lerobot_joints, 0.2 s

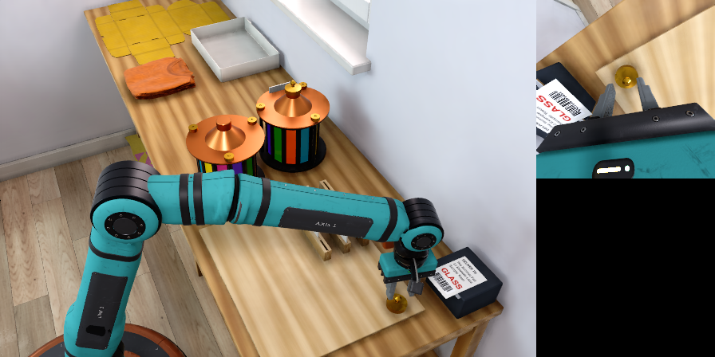R joints 30 15 91 0 74 -96, 702 -370 62, 0 0 -100, -91 41 0, 38. Camera 84 -806 1072, 39 62 -68, 83 -56 -3
{"j1.pos": 30.0, "j2.pos": 15.2, "j3.pos": 91.3, "j4.pos": 0.2, "j5.pos": 73.5, "j6.pos": -96.1, "grip.pos": 35}

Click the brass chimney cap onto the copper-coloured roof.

{"j1.pos": 29.9, "j2.pos": 15.1, "j3.pos": 91.5, "j4.pos": 0.2, "j5.pos": 73.5, "j6.pos": -95.9, "grip.pos": 35}
